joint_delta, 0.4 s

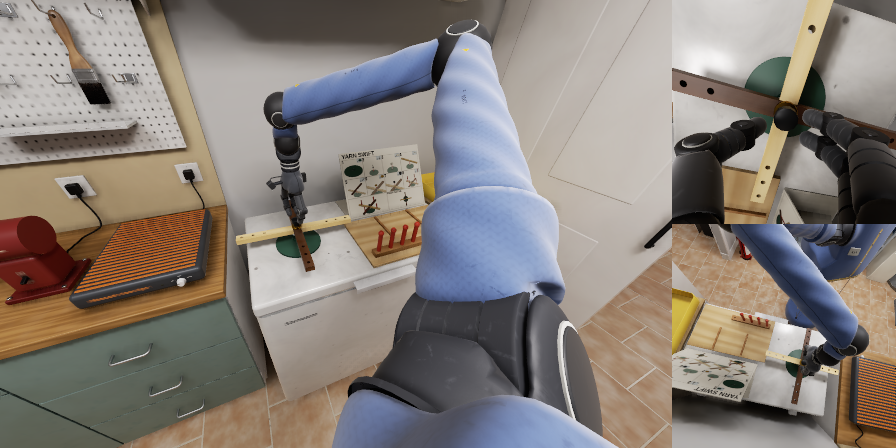R joints -39 125 34 109 -72 20 151, 685 -499 136, 1 -1 -100, 96 -29 1, 42, tips 0 -33 176, 15 32 178, -15 31 178. Torso joints 606. Base. Head -49 35. Camera 114 -74 588, 54 -61 -58, -75 -66 0

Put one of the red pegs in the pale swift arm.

R610453457609469394268499t500502500i500499500m500500500 T501 B500500500
